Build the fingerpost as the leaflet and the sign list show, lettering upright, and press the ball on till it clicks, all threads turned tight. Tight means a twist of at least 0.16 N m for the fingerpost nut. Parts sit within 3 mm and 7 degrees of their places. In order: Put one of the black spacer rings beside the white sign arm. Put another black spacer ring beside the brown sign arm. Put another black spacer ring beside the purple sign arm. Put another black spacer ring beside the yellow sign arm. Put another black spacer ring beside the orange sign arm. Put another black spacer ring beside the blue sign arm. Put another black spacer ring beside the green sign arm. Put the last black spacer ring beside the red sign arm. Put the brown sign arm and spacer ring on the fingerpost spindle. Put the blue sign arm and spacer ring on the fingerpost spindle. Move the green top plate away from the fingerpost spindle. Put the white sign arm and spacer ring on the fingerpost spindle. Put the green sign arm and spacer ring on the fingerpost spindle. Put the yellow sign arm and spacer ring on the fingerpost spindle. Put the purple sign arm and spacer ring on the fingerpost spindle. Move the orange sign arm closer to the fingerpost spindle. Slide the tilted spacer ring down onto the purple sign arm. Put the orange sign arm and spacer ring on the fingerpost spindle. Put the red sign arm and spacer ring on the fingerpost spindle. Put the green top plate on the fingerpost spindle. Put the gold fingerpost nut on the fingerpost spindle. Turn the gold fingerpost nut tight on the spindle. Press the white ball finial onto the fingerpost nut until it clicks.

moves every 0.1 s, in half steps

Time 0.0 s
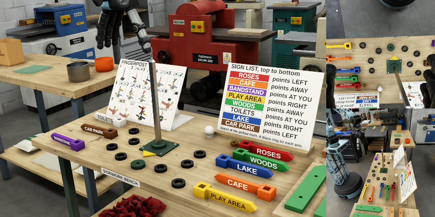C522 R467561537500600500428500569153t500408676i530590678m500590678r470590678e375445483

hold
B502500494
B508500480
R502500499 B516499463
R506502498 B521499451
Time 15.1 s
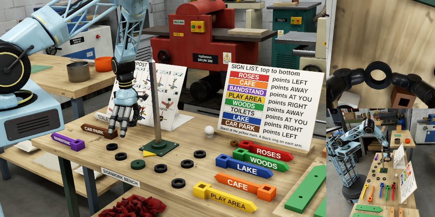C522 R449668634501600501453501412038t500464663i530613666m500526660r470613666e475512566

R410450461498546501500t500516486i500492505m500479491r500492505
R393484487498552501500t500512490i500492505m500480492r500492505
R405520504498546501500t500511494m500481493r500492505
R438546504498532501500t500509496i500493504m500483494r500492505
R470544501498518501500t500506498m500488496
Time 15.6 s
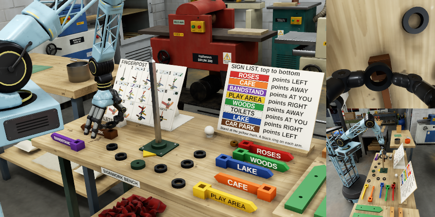C522 R428670631500600500424500435039t500465657i530603673m500527661r470602674e458502577

Rt500504498i500495503m500491497r500497502
Rt500505498m500489496r500500499
Rt500509497m500485494r500501499
Rt500508497m500486494
R498508501t500504499m500494498r500501500e509512501
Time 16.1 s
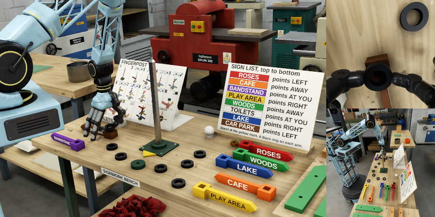C522 R427671631500600500423500436039t500464657i530599675m500526661r470601674e457503579

R497516499t500500501i500501500m500501500r500500501e507514506
R499516498t500499501r500499501e499512509
Rt500499502m500501500
Rt500499503i500499500
Rt500499503i500500499m500502500
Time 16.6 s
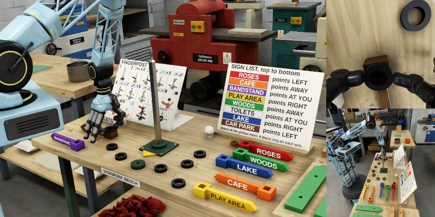C522 R427673631500600500423500436043t500462660i530600675m500529662r470600675e458505580

Rt500492509i500504497m500506499r500505497
R498498501t500491512i500513492m500514506r500513492
R500494500t500490513i500519487m500512511r500513491
R500490500t500490509i500518487m500509514r500513491
R502472493t500491505m500508511r500511491
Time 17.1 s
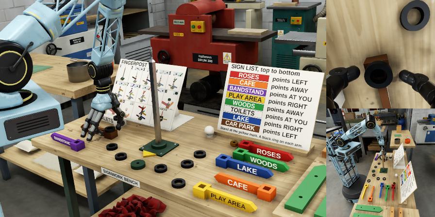C522 R427672631500600500423500436071t500449675i530618662m500544674r470614666e457505580

R505452485t500494502i500508494m500507507r500512491
R515448456501502502500t500499500m500505503
R525460420501504502500t500502499i500503497
R527490396500506500500t500503499r500502498
R517518391500506500500
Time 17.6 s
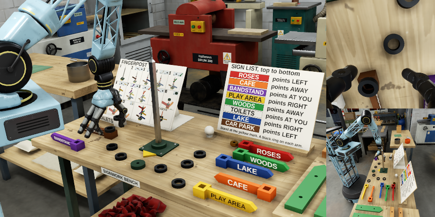C522 R432664613500600501421501439080t500447676i530624657m500549678r470624658e458492569

R507542416498506501500t500502500e487500511
R504552449e492522529
R502540478e495524527
Re497510514
R499502498
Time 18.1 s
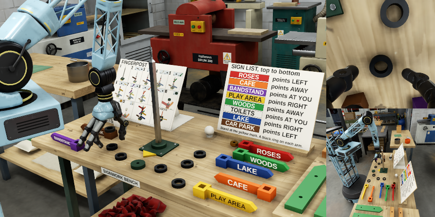C522 R433672604500600500420500440078t500448676i530624657m500549678r470624657e455494573

hold
Rm500499500
R500512500t500504499m500496498
R502528499t500508494m500492493
R502540499t500511488m500490488
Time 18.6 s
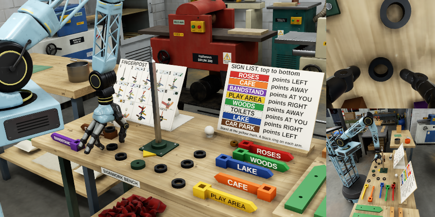C522 R433676604500600500420500440067t500453673i530624657m500543674r470625657e455496576

R500540500t500512484m500490484
R499530498t500511486m500490488
R497524497500500500500t500510491m500490493
R497516497t500507496m500496498
R497510497m500497499
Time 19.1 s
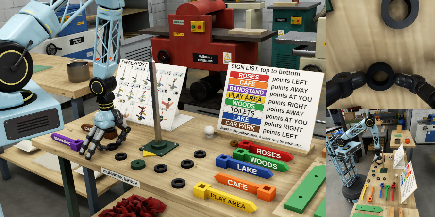C522 R433682604500600500420501440041t500466656i530624657m500530660r470625657e454501580

Rt500502506i500499502m500493498r500499501
Rt500504509i500495504m500483494r500493506
Rt500512505i500493506m500474488
R499506498i500492506m500475488r500492506
R495490498t500510500i500492506m500474489r500492506
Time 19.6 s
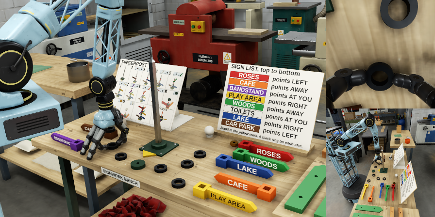C522 R433681604501600501420501441039t500466662i530617663m500528659r470617663e454501580

R489462498499498503500t500510494i500492506m500476491r500492506e496466478
R464436496498492501500t500512490i500492505m500478492r500492505e482446470
R434422495498486501500t500515488i500492505m500478490r500492505
R408436499498484501500t500513491i500492505m500480491r500492505
R393460504500482500500t500512494i500492505r500492505
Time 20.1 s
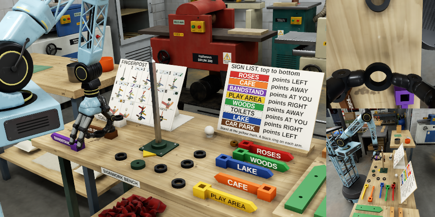C522 R417665603500600500426500433038t500464659i530606670m500526660r470605671e446488575

R389488512500480500500t500511495i500492504m500481492r500492505
R390508520498480501500t500511496i500491504r500493504
R413528520499486503500t500510496i500492504m500482492
R444540515501492502500e475542548
R472532506
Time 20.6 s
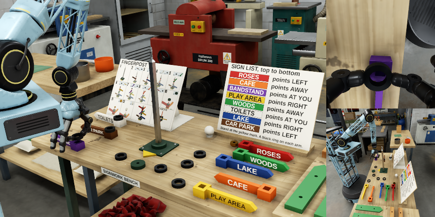C522 R395670607500600500435500424039t500464659i530595676m500526660r470598676e432492588

R490514502500498500500r500499500
hold
Rm500483492r500499500
Rr500498501
hold
R500502500t500507498m500488495r500499500
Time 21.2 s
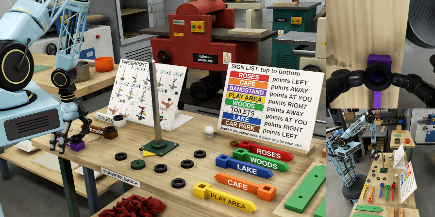C522 R395671607500600500436500423039t500464659i530594676m500525660r470595676e431494589

R499512498t500502499m500497499r500501500
R499518496t500500501m500500501
Rt500500501m500501500
Rt500500502
Rt500499502m500501499
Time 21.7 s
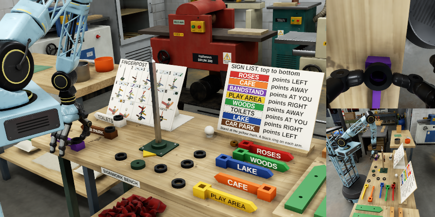C522 R395674607500600500436500424043t500462661i530594676m500528660r470596676e431496591

R500500500t500496507m500503499
Rt500493510i500513494m500510503r500512493
R500496500t500490513i500520489m500516512r500515491
R500492500t500488510i500523485m500514516r500516490
R504484499t500488506i500518487r500516489
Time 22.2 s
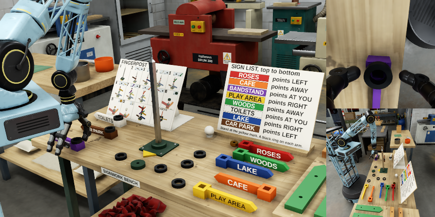C522 R395673607500600500436500423072t500450674i530614665m500544673r470611667e431495591

R517466494t500493503i500512491m500507508r500514489
R537450484t500495501i500507494r500511491
R568452470t500502499i500503497
R594464460500498500500i500501499
R609478455t500505499i500505496
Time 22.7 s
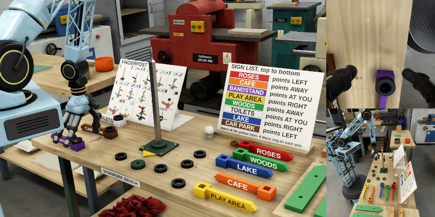C522 R411662600500600500436500423081t500446676i530620661m500550678r470624657e437484578

R611490447498498501500i500505496
R608500442e565492441
R603512438500498500500e560500450
R597526433e556514462
R582538441e561528470
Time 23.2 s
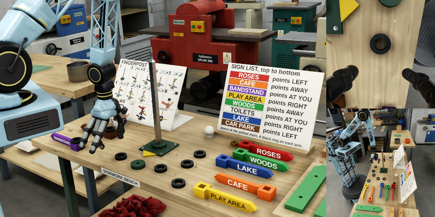C522 R438665585500600500438500422079t500448676i530623658m500550678r470624657e453483564

R559546458e567544479
R535544478e559546486
R512526491e534530494
R502508499e510510498
hold
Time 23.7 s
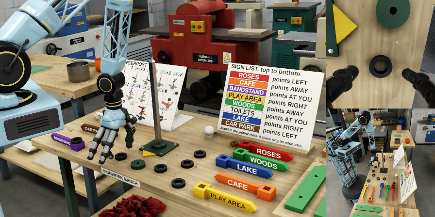C522 R445672581500600500437500422079t500448676i530623658m500550678r470624657e465491561

R500500500500498500500
hold
R500500500500500500500
R500504500t500502500m500498500
R500520500t500506497m500494496
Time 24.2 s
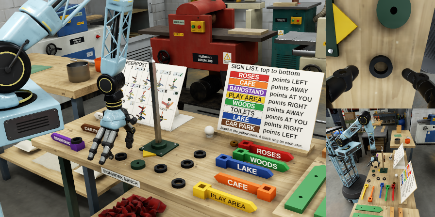C522 R445673581500600500438500422078t500448676i530623658m500549678r470624657e465492561

R500536500t500509491m500491490
R500542500t500511486m500489486
R500538500t500511484m500490485
R499528498t500511489m500490491
R499520496m500491495
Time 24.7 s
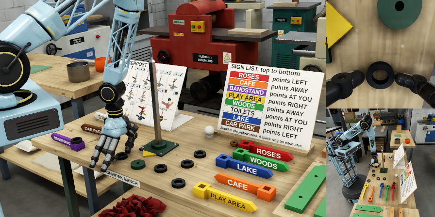C522 R445681581501600501438501422046t500463658i530623658m500533661r470624657e473502560

R497512497t500506498m500497499
Rt500501506m500497499
Rt500502509i500499501m500486495r500496504
Rt500510507i500495504m500477490r500493506
Rt500515503i500491507m500471486
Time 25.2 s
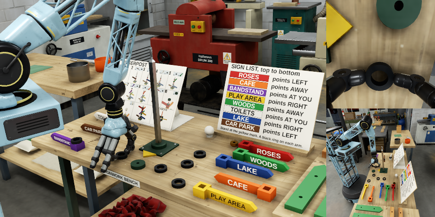C522 R445681581501600501438501422041t500465662i530620661m500529659r470620661e474502560

R502504493i500491507m500473486r500492506
R513482482t500517492i500492506m500471486r500492506
R533462462i500492505r500492506
R556454438t500519489i500492505m500473487r500492505
R576462418t500517491i500492505m500474488r500492505
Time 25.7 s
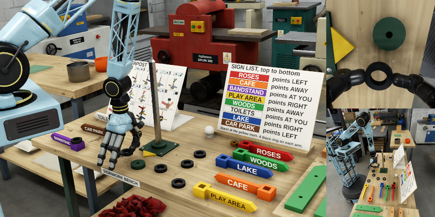C522 R453673572500600501438501422041t500464662i530608670m500528659r470608669e471493554

R585474408i500492505r500492505
R587480407t500516493i500492504r500492505
R590480410m500475488r500493504
R592480414i500496502m500475489r500496502
R591484412i500495502m500476489
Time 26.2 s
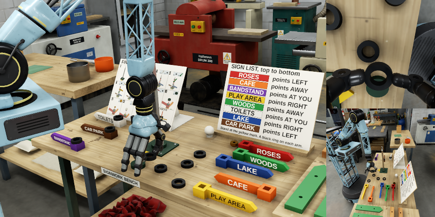C522 R477668549500600501438500422041t500464662i530598675m500527659r470599675e472484540

R590488410t500516493r500498500
R591492408
R589496408t500515494r500497501
R587500407
R587502407497500499500
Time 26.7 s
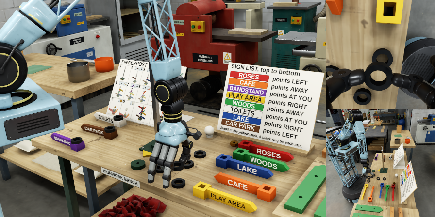C522 R501667525500600501438500422041t500464662i530594676m500527659r470596676e476485534

R587506407
R580512416
R564520431
R542524454
R520514480
